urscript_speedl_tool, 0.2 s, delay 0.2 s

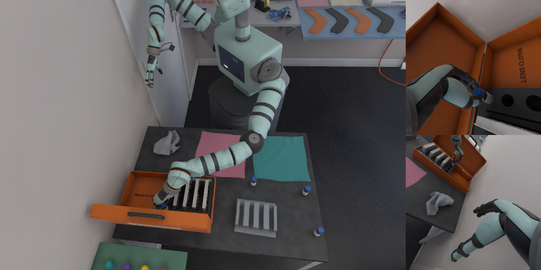R -288 736 894, 0 100 0, -42 0 -91, 81, tips 13 -10 103, 18 89 104, 3 90 105. L -233 910 330, -4 100 -1, 81 4 58, 15, tips 13 -26 104, 18 -54 105, 4 -54 105. Base. Camera 1010, -6 80 59, 100 8 0

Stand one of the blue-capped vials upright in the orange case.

speedl(in_tool([0.000, 0.000, 0.000, 0.00, 0.00, 0.00]), a=5) # right
rq_move(0) # right
set_thumb([0.000, 0.000, 0.000]) # right
set_index([0.000, 0.000, 0.000]) # right
set_middle([0.000, 0.000, 0.000]) # right
speedl(in_tool([-0.001, 0.000, 0.021, 0.00, 0.00, 0.00]), a=5) # left
rq_move(255) # left
set_thumb([0.000, 0.000, 0.000]) # left
set_index([0.000, 0.000, 0.000]) # left
set_middle([0.000, 0.000, 0.000]) # left
set_base([0.000, 0.000, 0.00])
